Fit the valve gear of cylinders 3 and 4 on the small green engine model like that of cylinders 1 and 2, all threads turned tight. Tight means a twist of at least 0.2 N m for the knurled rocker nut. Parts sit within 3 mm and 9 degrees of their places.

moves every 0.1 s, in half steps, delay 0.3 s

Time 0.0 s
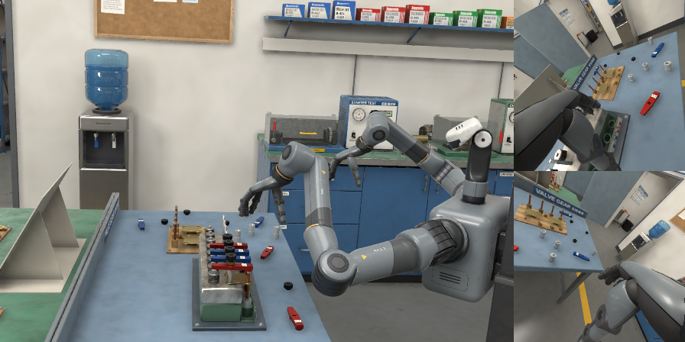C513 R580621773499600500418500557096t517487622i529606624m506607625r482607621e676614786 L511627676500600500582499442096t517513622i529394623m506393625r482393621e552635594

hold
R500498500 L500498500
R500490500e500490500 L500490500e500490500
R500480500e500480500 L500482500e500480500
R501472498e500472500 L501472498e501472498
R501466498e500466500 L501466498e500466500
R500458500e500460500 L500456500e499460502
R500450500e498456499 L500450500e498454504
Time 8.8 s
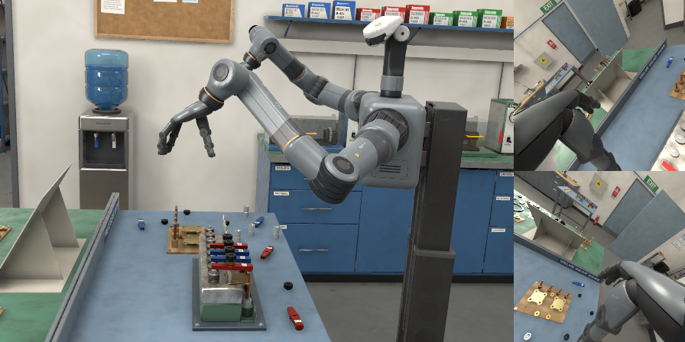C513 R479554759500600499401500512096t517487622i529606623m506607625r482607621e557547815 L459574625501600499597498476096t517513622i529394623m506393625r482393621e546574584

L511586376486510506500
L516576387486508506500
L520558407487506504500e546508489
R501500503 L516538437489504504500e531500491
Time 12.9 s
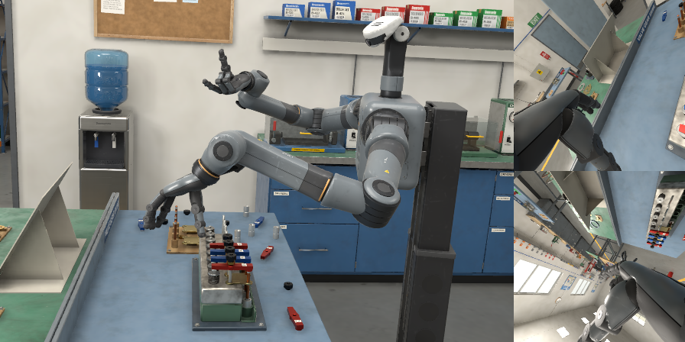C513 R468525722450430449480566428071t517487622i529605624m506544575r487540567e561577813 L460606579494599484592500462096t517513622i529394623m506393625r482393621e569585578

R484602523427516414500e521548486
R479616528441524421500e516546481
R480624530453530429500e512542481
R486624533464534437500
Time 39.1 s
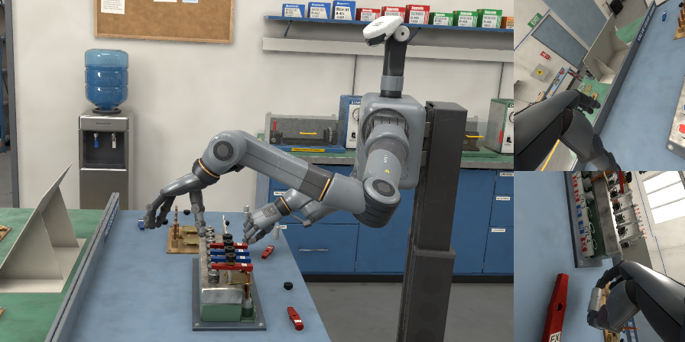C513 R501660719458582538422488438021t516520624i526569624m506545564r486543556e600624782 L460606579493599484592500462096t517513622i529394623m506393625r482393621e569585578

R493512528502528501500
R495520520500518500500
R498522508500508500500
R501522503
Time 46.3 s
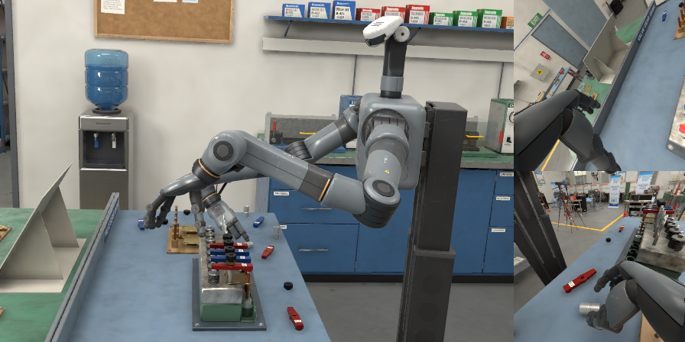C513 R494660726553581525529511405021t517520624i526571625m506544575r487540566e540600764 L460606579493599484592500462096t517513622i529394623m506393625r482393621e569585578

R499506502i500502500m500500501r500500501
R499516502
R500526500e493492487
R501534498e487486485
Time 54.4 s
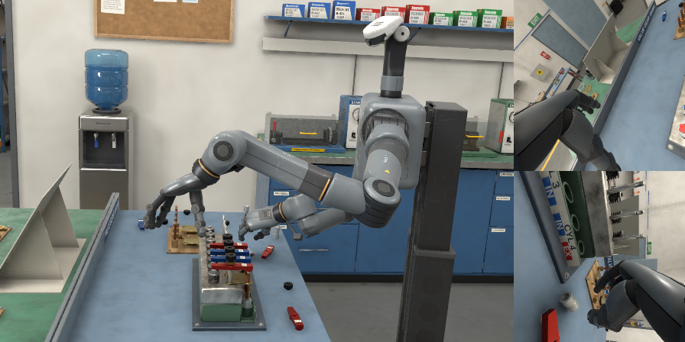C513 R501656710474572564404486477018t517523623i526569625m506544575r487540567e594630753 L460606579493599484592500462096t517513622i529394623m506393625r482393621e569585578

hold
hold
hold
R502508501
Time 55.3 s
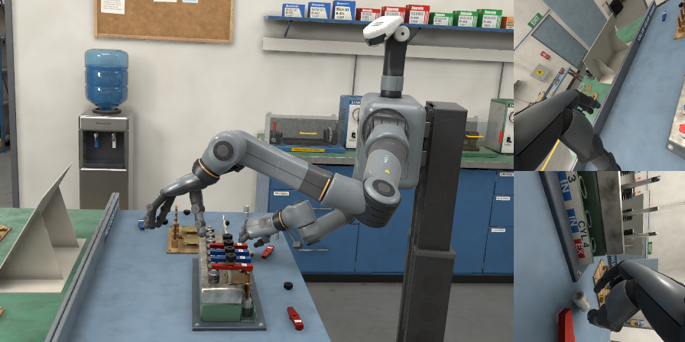C513 R501662710474572564404487476018t517523623i526569625m506544575r487540567e594630754 L460606579493599484592500462096t517513622i529394623m506393625r482393621e569585578

R500508500
R500504500
hold
hold
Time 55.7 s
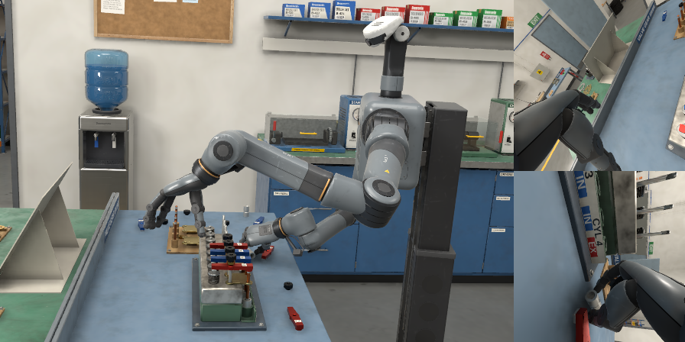C513 R502667710474572564404487476018t517523623i526569625m506544575r487540567e594630754 L460606579493599484592500462096t517513622i529394623m506393625r482393621e569585578

Rt500503500i500498500
Rt500505500i500496500
Rt500505500
Rt500504500i500496500
Rt500504500i500496500
Rt500504500i500496500
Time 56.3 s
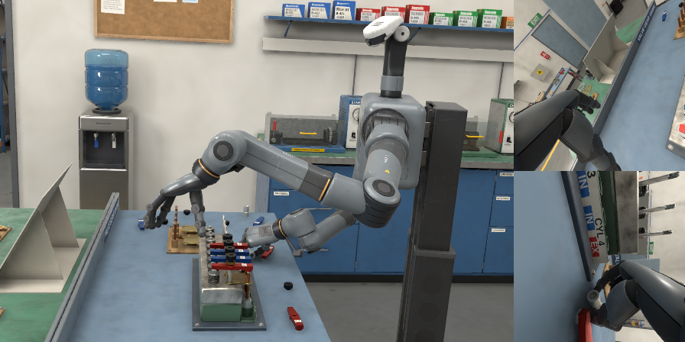C513 R502668710474572564404487476014t517525624i525568625m506544575r487540567e594630754 L460606579493599484592500462096t517513622i529394623m506393625r482393621e569585578

Rt500504500i500501500
Rt501502499i500497499m500500499r500500499
Rt501506498i500493498m500500497r500500497
Rt501505498
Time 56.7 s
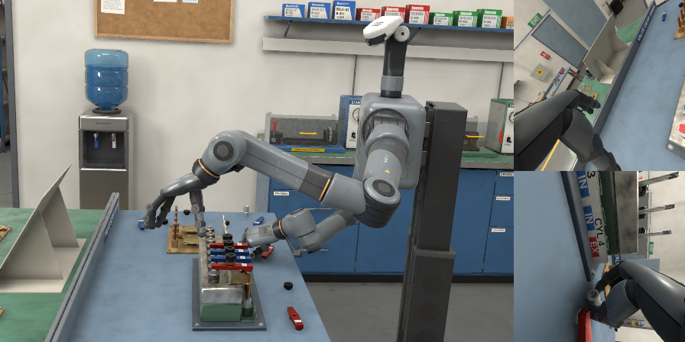C513 R502668710474572564404487476009t517529624i525564625m506544575r487540567e594630754 L460606579493599484592500462096t517513622i529394623m506393625r482393621e569585578

Rt500503499i500495499m500500497r500500497
R500492500m500500497r500500497
R500482500m500500497r500500497
R499470502m500500497
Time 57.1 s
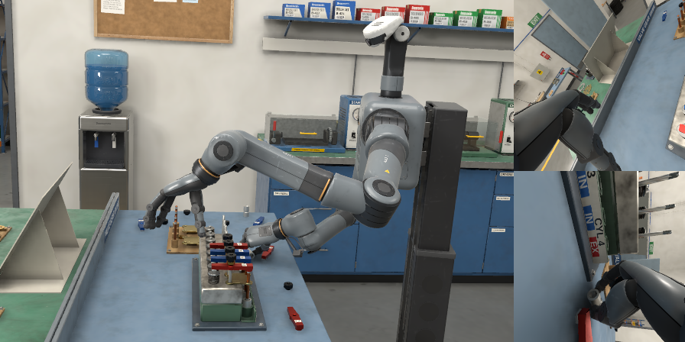C513 R502668710474572564404487476007t517530623i525564625m506544573r487541565e594630754 L460606579493599484592500462096t517513622i529394623m506393625r482393621e569585578

R498466504498500499500
R497474505489496490500r500501499e504500511
R496486509478492482500t501505499i500495499m500500499e498498526
R493492514472492479500t501506499i500494498m500500498r500501498e490498538
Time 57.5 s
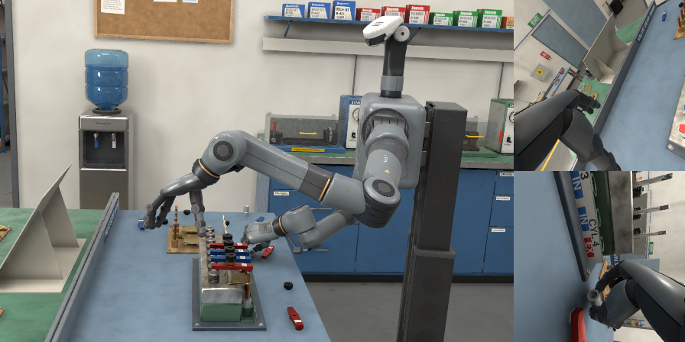C513 R501664710474572564404487476008t517530623i525563625m506544569r487541561e595630754 L460606579493599484592500462096t517513622i529394623m506393625r482393621e569585578

R492494516473492478500t501507499i499493498m500500497r500501498e484496541
R491496513473490478500t501508498i499492497r500501497e483494538
R491496513472490479500t501509498m500501498e489494530
R493496514473492478500m500501498
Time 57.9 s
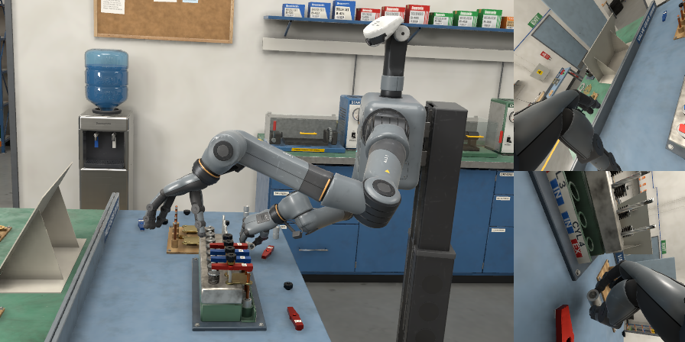C513 R501661712480583552404494473007t517530623i525563625m506544567r487542560e594630759 L460606579493599484592500462096t517513622i529394623m506393625r482393621e569585578

R493496514473492478500r500500499
R490498515473490478500t502509498
R490498515472490479500
R491498513472492479500
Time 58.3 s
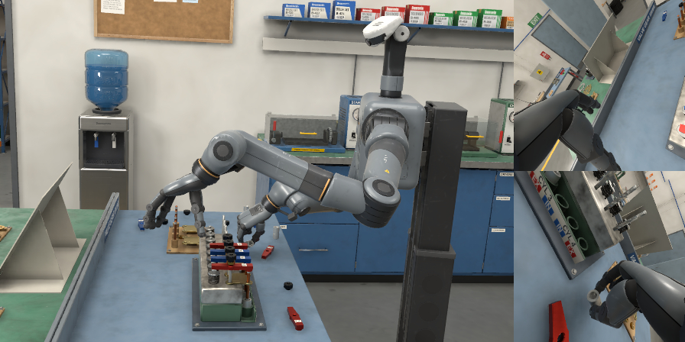C513 R499661714492594533406504467007t516530623i525563624m506545564r486543557e592629765 L460606579493599484592500462096t517513622i529394623m506393625r482393621e569585578

R491498513473492478500
R491498513475492479500
R490498515473490478500
R490500515473490478500
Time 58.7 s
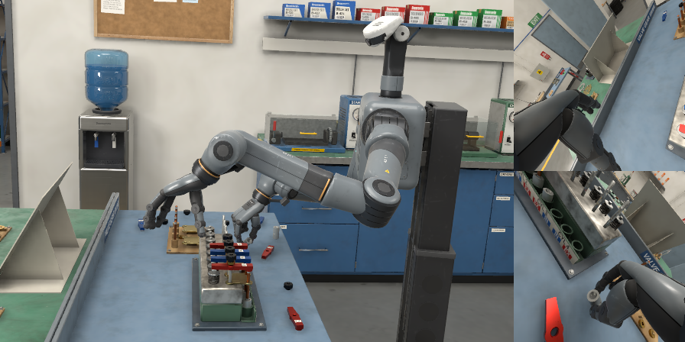C513 R498661717506599512410511458007t516531623i525563624m506545564r486542557e591628768 L460606579493599484592500462096t517513622i529394623m506393625r482393621e569585578

R491500513472492479500
R491502513473492478500
R491500513473492478500
R491500513473490478500
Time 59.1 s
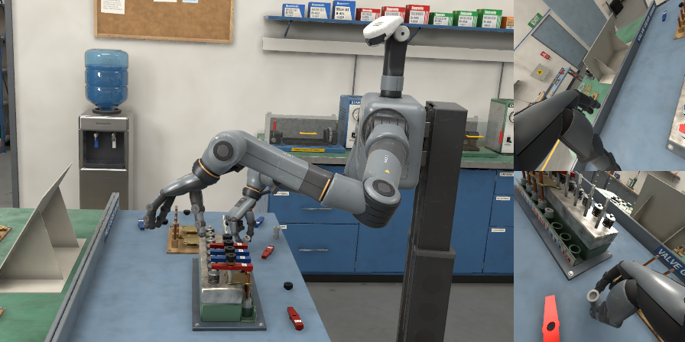C513 R496661719522597494415516449007t516531623i525563624m506545564r486542557e586627770 L460606579493599484592500462096t517513622i529394623m506393625r482393621e569585578

R491502513472490479500
R491502513472492479500
R491502513473492478500
R492502512473492478500
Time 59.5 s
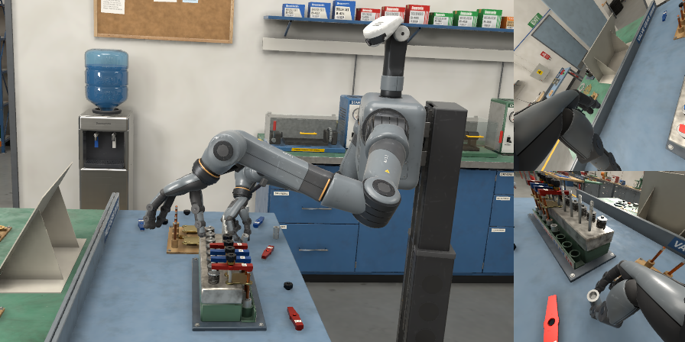C513 R495661721539589477422518440007t516531623i525563624m506545564r486542557e580626771 L460606579493599484592500462096t517513622i529394623m506393625r482393621e569585578

R493504510476492481500
R495512506484494487500
R498518504
R501518503
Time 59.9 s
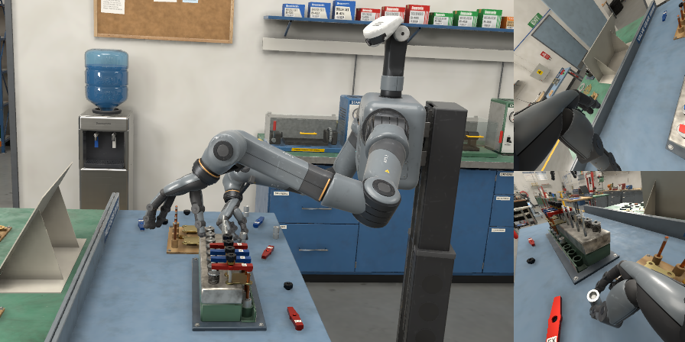C513 R494661723554575462429516431007t516531623i525563624m506545564r486542557e572623771 L460606579493599484592500462096t517513622i529394623m506393625r482393621e569585578

R501514503
R500508500
R500502500500500500500t503508498i499491498
R500500500
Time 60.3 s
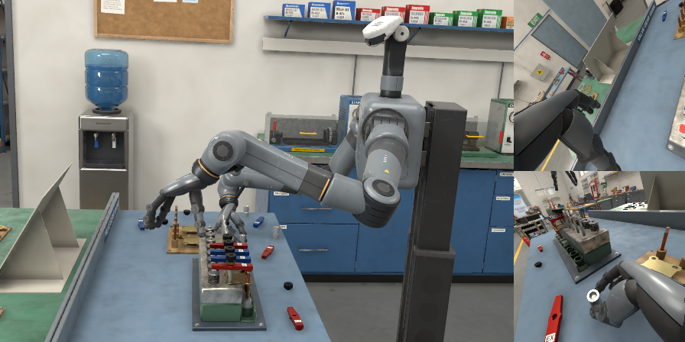C513 R493664724559569458432515428007t516531623i525563624m506545564r486542557e568621770 L460606579493599484592500462096t517513622i529394623m506393625r482393621e569585578

hold
hold
hold
R500500500502500501500
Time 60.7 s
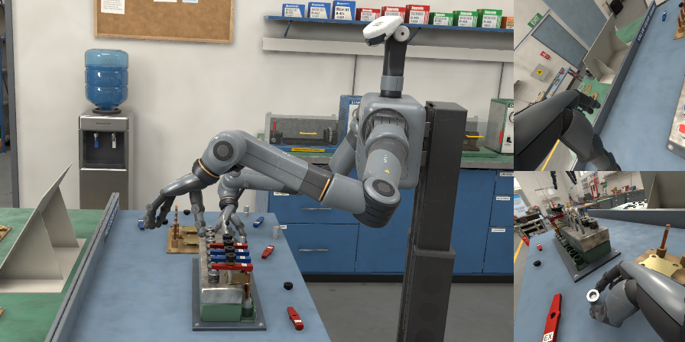C513 R493665724559569458432515428007t516531623i525563625m506545564r486542557e568621770 L460606579493599484592500462096t517513622i529394623m506393625r482393621e569585578

R501502498506500501500
R501504498506500501500
R501502498504500500500
hold
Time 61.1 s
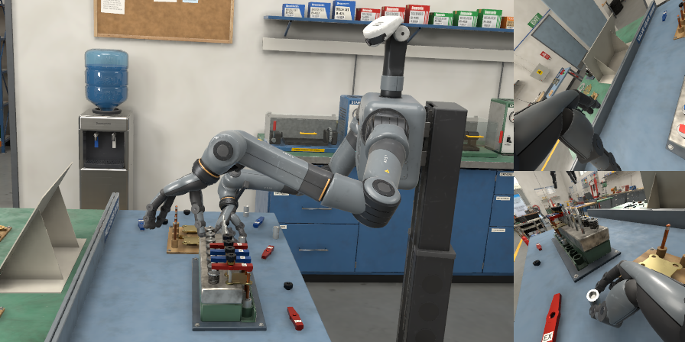C513 R493665724559570459432516428007t517531623i525563625m506545564r486542557e568621770 L460606579493599484592500462096t517513622i529394623m506393625r482393621e569585578

R500500500502500501500
hold
hold
hold
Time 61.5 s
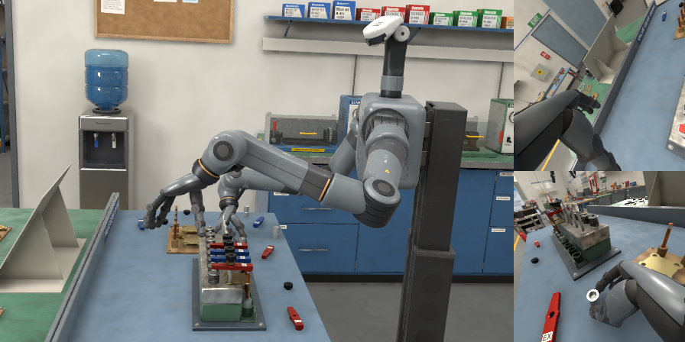C513 R493666724559571461432518429007t517531623i525563625m506545564r486542557e568622770 L460606579493599484592500462096t517513622i529394623m506393625r482393621e569585578

Rt501504499i499496499
Rt499500500i500499500
Rt500499500i500501500
Rt500498500i500502500
Rt501498500i500502500
Rt501497500i500503500
